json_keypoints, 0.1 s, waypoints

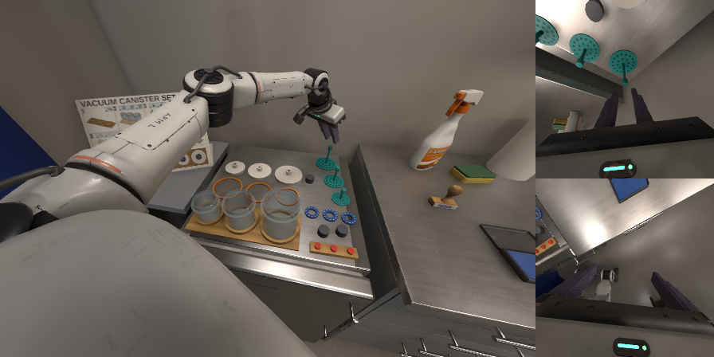R 400 -301 245, 0 0 -100, -11 -99 0, 128. L 766 263 136, 54 -16 -83, 26 97 -1, 30. Base. Head 40 42. Camera 134 53 480, 57 48 -67, 64 -76 0
{"right": {"points": [400.0, -301.0, 364.8, 408.3, -227.2, 245.0, 392.2, -374.4, 244.7]}, "left": {"points": [701.5, 281.8, 234.9, 772.8, 287.2, 135.3, 759.8, 238.7, 135.9]}, "base": [0.0, 0.0, 0.000], "head": [0.701, 0.733]}

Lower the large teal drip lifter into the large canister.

{"right": {"points": [400.2, -300.9, 365.6, 408.5, -227.0, 245.8, 392.4, -374.1, 245.4]}, "left": {"points": [709.5, 279.2, 226.8, 781.8, 287.0, 128.1, 769.8, 238.2, 128.3]}, "base": [0.2, 0.0, -0.001], "head": [0.683, 0.733]}
